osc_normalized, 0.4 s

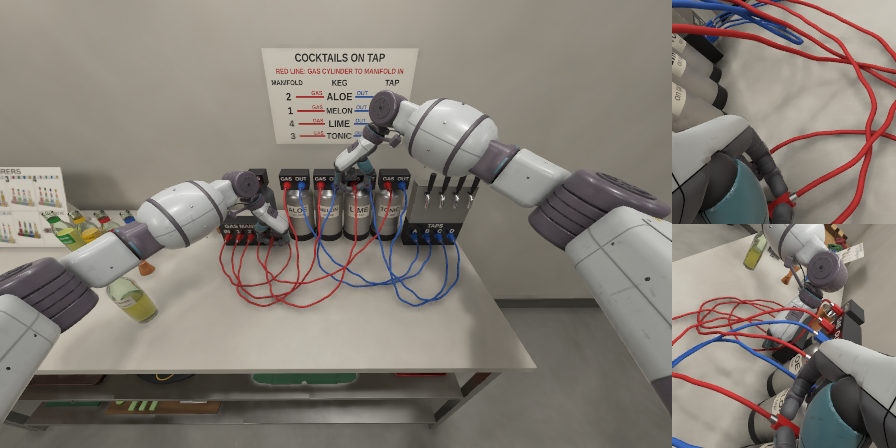R 839 -59 246, 11 -16 -98, 3 99 -16, 2, tips 25 41 134, 28 70 136, 9 56 80. L 803 234 44, 10 27 -96, -4 96 27, 1, tips 25 -41 134, 27 -69 137, 9 -55 78. Base. Head 0 38. Camera 196 0 607, 79 0 -61, 0 -100 0

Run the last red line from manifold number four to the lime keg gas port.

[0.000, 0.000, 0.000, 0.000, 0.000, 0.000, 1.00, 0.000, 0.000, 0.000, 0.000, 0.000, 0.000, 0.000, 0.000, 0.000, 0.014, -0.003, 0.012, 0.000, 0.000, 0.000, 1.00, 0.000, 0.000, 0.000, 0.000, 0.000, 0.000, 0.000, 0.000, 0.000, 0.002, 0.000, 0.000, 0.000, 0.000]
